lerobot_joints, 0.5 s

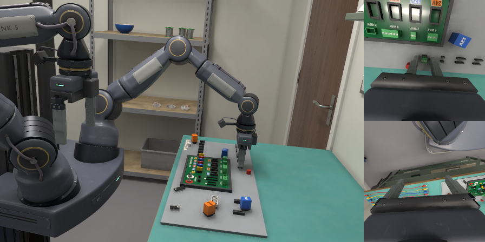R joints -35 -27 -11 116 -23 99 24, 219 -261 282, 0 0 -100, 0 100 0, 110. L joints 3 47 -4 73 -20 59 10, 575 273 33, 0 0 -100, -10 100 0, 31. Torso joints 501. Base. Camera 571 -862 526, -19 93 -30, 97 22 7
{"right_j1.pos": -35.3, "right_j2.pos": -26.5, "right_j3.pos": -10.5, "right_j4.pos": 115.6, "right_j5.pos": -22.9, "right_j6.pos": 99.1, "right_j7.pos": 24.3, "right_grip.pos": 100, "left_j1.pos": 3.2, "left_j2.pos": 46.7, "left_j3.pos": -3.9, "left_j4.pos": 73.4, "left_j5.pos": -19.8, "left_j6.pos": 59.5, "left_j7.pos": 10.0, "left_grip.pos": 28, "t1.pos": 501.1, "forward.pos": 0.0, "left.pos": 0.0, "turn_left.pos": 0.0}

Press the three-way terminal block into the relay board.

{"right_j1.pos": -35.3, "right_j2.pos": -26.5, "right_j3.pos": -10.5, "right_j4.pos": 115.6, "right_j5.pos": -22.9, "right_j6.pos": 99.1, "right_j7.pos": 24.3, "right_grip.pos": 100, "left_j1.pos": 3.0, "left_j2.pos": 46.4, "left_j3.pos": -4.0, "left_j4.pos": 73.9, "left_j5.pos": -20.0, "left_j6.pos": 58.9, "left_j7.pos": 10.2, "left_grip.pos": 0, "t1.pos": 501.1, "forward.pos": -0.1, "left.pos": 0.0, "turn_left.pos": 0.0}
